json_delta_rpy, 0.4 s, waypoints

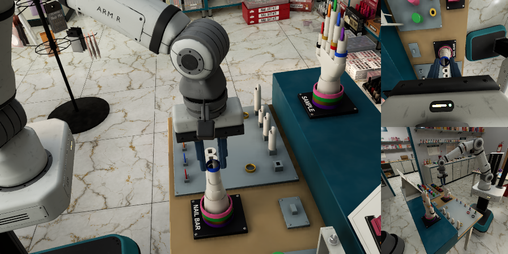R 515 -304 199, 1 2 -100, -99 14 0, 25. Camera 430 -781 649, 9 79 -60, 97 -20 -12

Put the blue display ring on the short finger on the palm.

{"arm": {"position": {"x": 0.2, "y": -0.3, "z": -30.4}, "rotation": {"roll": -0.6, "pitch": 0.3, "yaw": -0.3}, "grip": 0.18}}
